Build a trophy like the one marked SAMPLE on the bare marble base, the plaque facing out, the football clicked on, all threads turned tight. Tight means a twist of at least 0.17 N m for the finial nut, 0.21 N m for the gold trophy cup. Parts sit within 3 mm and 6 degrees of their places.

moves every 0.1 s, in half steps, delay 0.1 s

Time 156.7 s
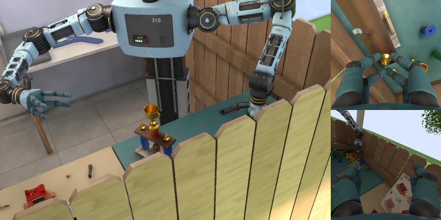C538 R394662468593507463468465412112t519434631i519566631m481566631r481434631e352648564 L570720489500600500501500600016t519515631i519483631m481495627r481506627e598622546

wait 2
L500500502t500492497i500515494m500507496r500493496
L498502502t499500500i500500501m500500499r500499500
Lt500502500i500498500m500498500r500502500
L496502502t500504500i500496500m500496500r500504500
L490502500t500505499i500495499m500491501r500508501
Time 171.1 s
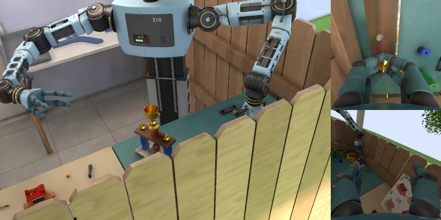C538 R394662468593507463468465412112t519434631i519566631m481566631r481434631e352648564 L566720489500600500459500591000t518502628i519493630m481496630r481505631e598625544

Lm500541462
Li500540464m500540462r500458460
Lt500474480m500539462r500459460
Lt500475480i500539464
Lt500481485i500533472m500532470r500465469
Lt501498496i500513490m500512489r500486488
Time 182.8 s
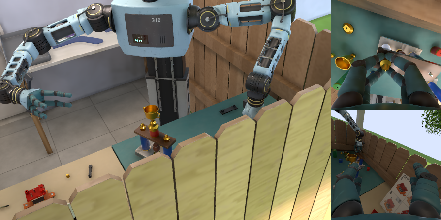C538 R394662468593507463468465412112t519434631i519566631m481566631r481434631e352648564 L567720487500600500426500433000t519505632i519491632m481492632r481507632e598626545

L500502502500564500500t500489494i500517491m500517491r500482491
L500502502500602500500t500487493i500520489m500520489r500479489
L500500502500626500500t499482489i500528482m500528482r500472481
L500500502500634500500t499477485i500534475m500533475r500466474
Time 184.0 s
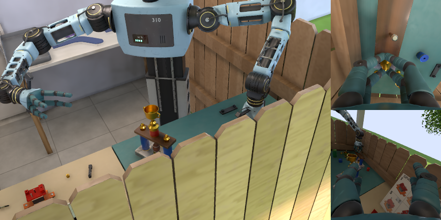C538 R394662468593507463468465412112t519434631i519566631m481566631r481434631e352648564 L567720488501600500454500589000t519502630i519493631m481496631r481505631e598625544

L500502502500638500500
L500502502500638500500m500539463
L500502504500638500500
L500500502500638500500
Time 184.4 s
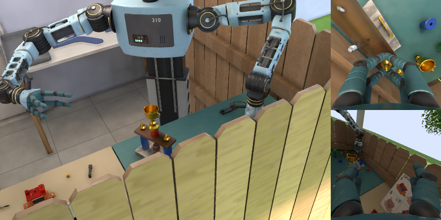C538 R394662468593507463468465412112t519434631i519566631m481566631r481434631e352648564 L567720487500600500529500596000t519502630i519493631m481497630r481504631e598625544

L500502502500638500500r500458459
L500502502500638500500t499475481
L500502502500638498500
L500502502500638498500
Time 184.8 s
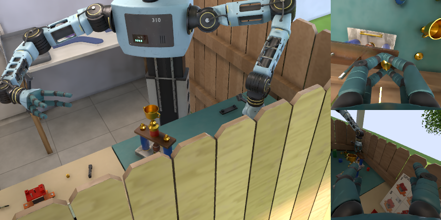C538 R394662468593507463468465412112t519434631i519566631m481566631r481434631e352648564 L567720487500600500588501547000t519499628i519494632m481497630r481505632e598624544

L502502502500638500500i500543460r500456458
L502502502500638500500t499475481
L502502500500638500500i500544459
L502502500500638500500t499476482
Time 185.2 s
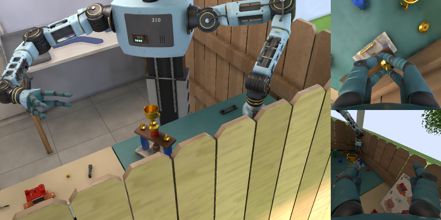C538 R394662468593507463468465412112t519434631i519566631m481566631r481434631e352648564 L567720488500600500596500472000t519499627i519492632m481497630r481506632e598624544

L502502500500638500500
L500502500500638500500
L500502500500638500500
L500502502498638500500
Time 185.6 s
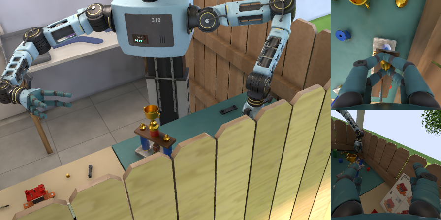C538 R394662469593507463468465412112t519434631i519566631m481566631r481434631e352648564 L567720488500600500548500412000t519499627i519492632m481497630r481506632e598624544

L500502502498638500500
L500502500498614500500
L500502500500574500500
hold
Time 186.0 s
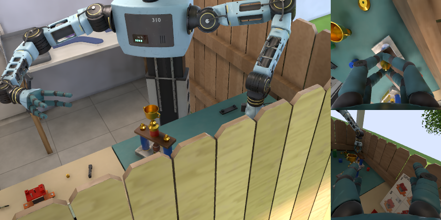C538 R394662468593507463468465412112t519434631i519566631m481566631r481434631e352648564 L567720488500600500475500403000t519499627i519492632m481497630r481506632e598623544

hold
Lt499480487i500540467m500535471r500460467
Lt499484491i500534476m500529479r500466476
L500502502500498500500t500487493i500530480m500525483r500470480
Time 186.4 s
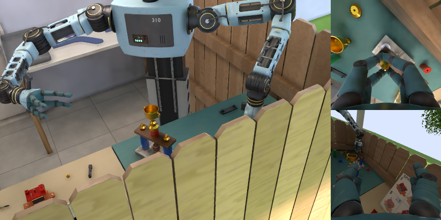C538 R394662468593507463468465412112t519434631i519566631m481566631r481434631e352648564 L567720487500600500460500408000t519499627i519491632m481497630r481506632e598624543

L500502502500484500500t500493496i500523486m500517489r500478486
L500502502500464500500t500505501i500507495m500502497r500495495
L500502502500428500500t499514503i500496499m500491501r500507499
L500502502500396500500i500494499m500490501r500508499
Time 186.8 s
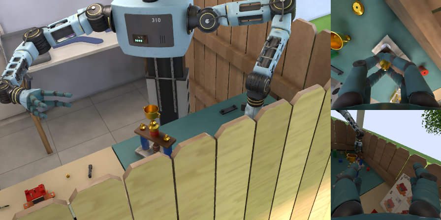C538 R394662468593507463468465412112t519434631i519566631m481566631r481434631e352648564 L567720487500600500471500404000t519503629i519491632m481495630r481507631e598624543

L500502502500374500500r500507500
L500502502500364500500
L500502502500360500500t500502500
L500500502500360500500t500501500
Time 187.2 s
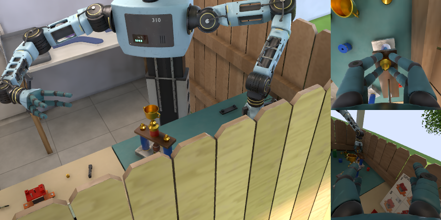C538 R394662468593507463468465412112t519434631i519566631m481566631r481434631e352648564 L567720487500600500539500408012t518514631i519486631m481486631r481514631e598624543

L500500502500360500500e502504504
L500500502500360500500
L500502502500358500500
L500502502500358500500
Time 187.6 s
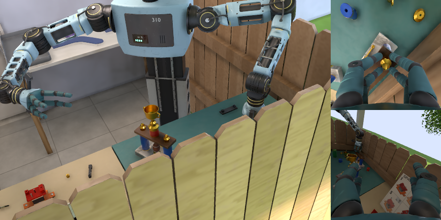C538 R394662468593507463468465412112t519434631i519566631m481566631r481434631e352648564 L567720487500600500593500464013t518515631i519485631m481486631r481515631e598624544

L500502502500358500500
L500502502500360500500
L500502502500360500500
L500502502500360500500
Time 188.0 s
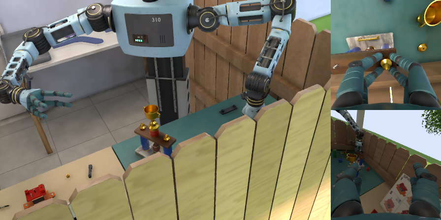C538 R394662468593507463468465412112t519434631i519566631m481566631r481434631e352648564 L567720487500600500591500542013t518515631i519485631m481486631r481515631e598625544

L500502502500358500500
L500502502498358500500
L500502502498358500500
L500502504498360500500
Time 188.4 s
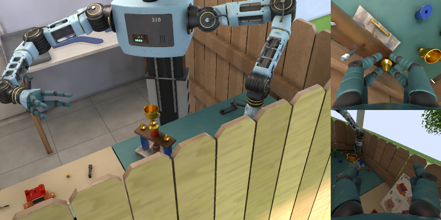C538 R394662468593507463468465412112t519434631i519566631m481566631r481434631e352648564 L567720487500600500533500594013t518515631i519485631m481486631r481515631e598625544

L500500502500360502500
L500500502500360502500
L500500502500358500500
L500502502500358500500
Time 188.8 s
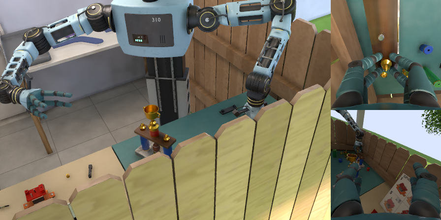C538 R394662468593507463468465412112t519434631i519566631m481566631r481434631e352648564 L567720487500600500456500590013t518515631i519485631m481486631r481515631e598625544

L500502502498358500500
L500502502498360500500
L500502502500360500500
L500502502500360500500
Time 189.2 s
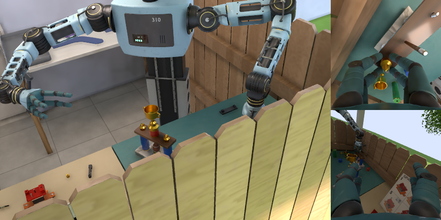C538 R394662468593507463468465412112t519434631i519566631m481566631r481434631e352648564 L567720487500600500405500531013t518515631i519485631m481486631r481515631e598625544

L500502502500358500500
L500500502500366500500
L500500502500402500500
hold
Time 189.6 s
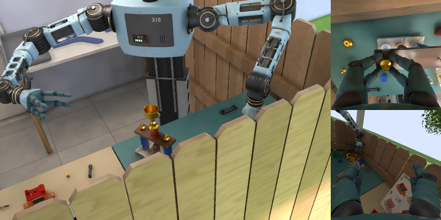C538 R394662468593507463468465412112t519434631i519566631m481566631r481434631e352648564 L567720487500600500410500456013t518515631i519485631m481486631r481515631e598625544

hold
hold
hold
hold
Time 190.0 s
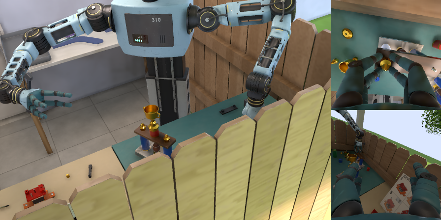C538 R394662468593507463468465412112t519434631i519566631m481566631r481434631e352648564 L567720487500600500418500442013t518515631i519485631m481486631r481515631e598625544

Lt500495500i500505500m500505500r500495500
hold
Lt500495500i500505500m500505500r500495500
Lt500495500i500505500m500505500r500495500
Lt500495500i500505500m500505500r500495500
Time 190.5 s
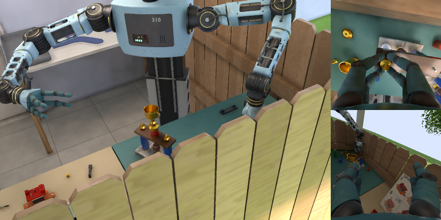C538 R394662468593507463468465412112t519434631i519566631m481566631r481434631e352648564 L567720487500600500418500443003t518509631i519490631m481490631r481510631e598625544

Lt500496500i500505500m500505500r500495500
L500502502500524500500t500494497i500509496m500509496r500492496
L500502502500568500500t500485492i500522488m500522488r500479488
L500502502500608500500t500483491i500524485m500525485r500476486
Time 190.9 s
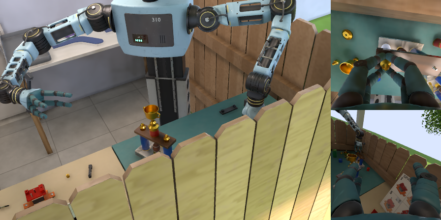C538 R394662468593507463468465412112t519434631i519566631m481566631r481434631e352648564 L567720487500600500414500448000t518505631i519494631m481494631r481506631e598625544

L500502502500632500500t500481489i500528482m500528482r500473483
L500502502498640500500t500479487i500532478m500531478r500469479
L500502502498644500500t500477484i500535473m500535473r500466474
L500500500500644500500t500476483i500537469m500536470r500465470e502504506
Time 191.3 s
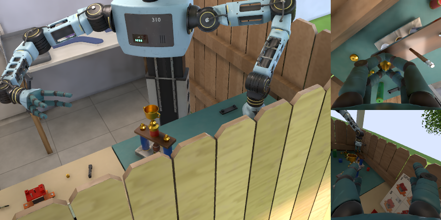C538 R394662468593507463468465412112t519434631i519566631m481566631r481434631e352648564 L567720488500600500402500517000t518502629i519496630m481497630r481504630e598625544

L500500500500644500500t500474481i500540464m500538465r500462465
L500502500500644500500t500473480i500541461m500540462r500460463
L500502500500644500500i500542461
L500502500500644500500
